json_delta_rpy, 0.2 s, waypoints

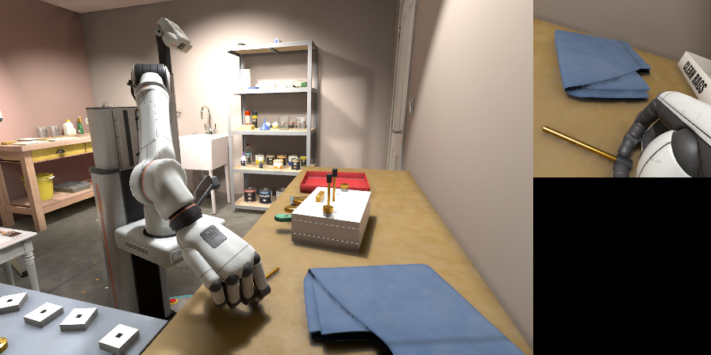R 597 -235 -2, 3 24 -97, 99 -11 0, 1, tips 24 49 154, 26 79 157, 9 64 89, -15 61 79, -31 59 72. Base. Camera 931 -649 385, -54 81 -24, 84 55 -2

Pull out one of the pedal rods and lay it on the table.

{"arm": {"position": {"x": 0.0, "y": 0.5, "z": 0.1}, "rotation": {"roll": -0.7, "pitch": -0.1, "yaw": 0.1}, "grip": 0.01, "thumb": {"thumb_x": 1.0, "thumb_y": 10.1, "thumb_z": -4.0}, "index": {"index_x": 1.9, "index_y": -9.6, "index_z": -4.8}, "middle": {"middle_x": 0.0, "middle_y": -0.3, "middle_z": 0.3}, "ring": {"ring_x": -0.4, "ring_y": 0.5, "ring_z": -0.4}, "little": {"little_x": 0.7, "little_y": -0.1, "little_z": 0.0}}, "base": {"forward": -0.1, "left": -0.1, "turn_left": 0.0}}
